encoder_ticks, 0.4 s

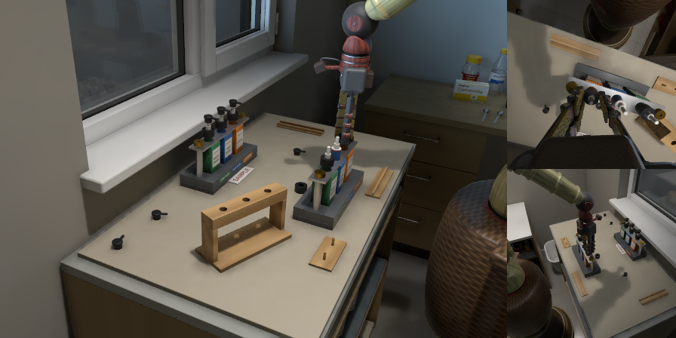R joints -20 -6 27 110 0 48 157, 441 150 171, 0 0 -100, -68 73 0, 31. Torso joints 167. Base. Camera -242 1075 655, 66 -59 -47, -66 -75 3
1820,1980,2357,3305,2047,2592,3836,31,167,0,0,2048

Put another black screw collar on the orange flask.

1818,1992,2339,3317,2045,2590,3949,46,167,0,0,2048
